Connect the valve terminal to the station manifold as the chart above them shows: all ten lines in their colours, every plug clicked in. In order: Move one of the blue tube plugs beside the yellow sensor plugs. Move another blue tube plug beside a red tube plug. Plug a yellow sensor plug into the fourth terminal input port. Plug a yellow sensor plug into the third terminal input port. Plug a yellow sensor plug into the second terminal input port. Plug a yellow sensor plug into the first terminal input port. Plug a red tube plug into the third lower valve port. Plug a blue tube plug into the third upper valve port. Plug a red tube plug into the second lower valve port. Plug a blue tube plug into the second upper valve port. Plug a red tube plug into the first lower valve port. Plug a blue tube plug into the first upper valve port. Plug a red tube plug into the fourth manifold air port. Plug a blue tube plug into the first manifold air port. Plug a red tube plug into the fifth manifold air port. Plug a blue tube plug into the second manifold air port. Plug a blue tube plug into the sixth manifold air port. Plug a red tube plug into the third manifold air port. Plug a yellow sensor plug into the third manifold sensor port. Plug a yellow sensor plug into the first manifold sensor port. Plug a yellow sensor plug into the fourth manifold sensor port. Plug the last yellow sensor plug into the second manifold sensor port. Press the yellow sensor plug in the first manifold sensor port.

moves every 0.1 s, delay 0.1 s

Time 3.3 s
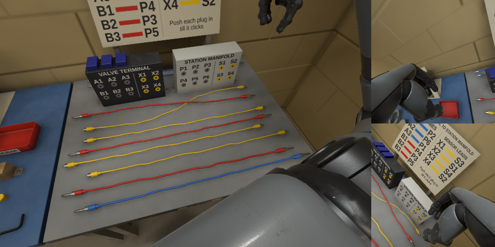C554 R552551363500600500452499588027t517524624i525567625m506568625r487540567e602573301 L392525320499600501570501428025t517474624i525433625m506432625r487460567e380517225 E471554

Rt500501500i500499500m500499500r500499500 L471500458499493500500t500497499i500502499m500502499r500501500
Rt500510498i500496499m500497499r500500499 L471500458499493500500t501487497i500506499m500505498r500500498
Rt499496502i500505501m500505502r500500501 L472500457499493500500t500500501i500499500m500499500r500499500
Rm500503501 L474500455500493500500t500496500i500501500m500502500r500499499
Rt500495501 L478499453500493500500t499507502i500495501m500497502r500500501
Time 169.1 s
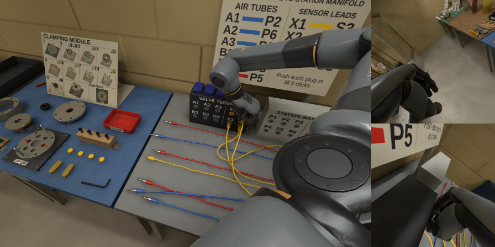C548 R555624366501600505595501470006t517536623i525559624m506559624r486543556e587534321 L362526196499600500599500485022t516472624i525434624m506434624r487460566e418542142 E465548

R500500502t503523491m500488494
Rt503526489i499487495m500486493
Rt504529487i499485494m500485492
Rt503522491i499489496m500489494
R501500503t501507498i500496499m500496498
R502500505t500499500i500501500m500501500
R501500505t500498500i500501500m500501500
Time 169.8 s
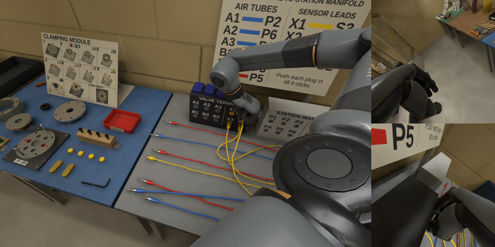C548 R555624367501600505595501470007t517535623i525560625m506560624r486543556e587534321 L362526196499600500599500485022t516472624i525434624m506434624r487460566e418542142 E465548

R501501504501500500500t501498500i500502500m500502500
R500502499504501499500t501498500i500503500m500502500
R499503494507502498500t500497500i500504500m500503500
R498504492509502497500t500497500
R499503493509501497500t500498500
